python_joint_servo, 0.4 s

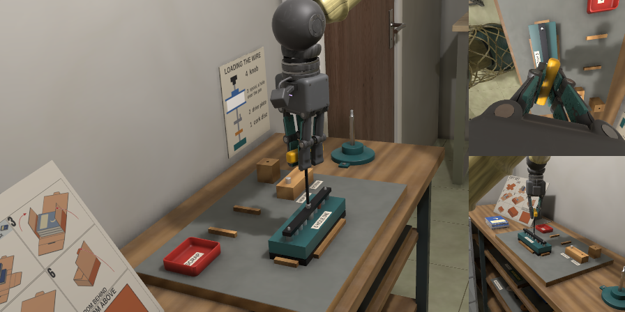R joints 142 27 56 117 -50 -69 2, 583 -19 184, 0 0 -100, 91 -41 0, 15. Torso joints 519. Base. Camera 191 883 568, 48 -80 -36, -87 -48 -10
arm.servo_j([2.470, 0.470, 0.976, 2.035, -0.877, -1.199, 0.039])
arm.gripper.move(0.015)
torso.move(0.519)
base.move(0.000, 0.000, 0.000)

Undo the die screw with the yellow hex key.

arm.servo_j([2.330, 0.537, 1.140, 2.035, -0.985, -1.319, -0.755])
arm.gripper.move(0.000)
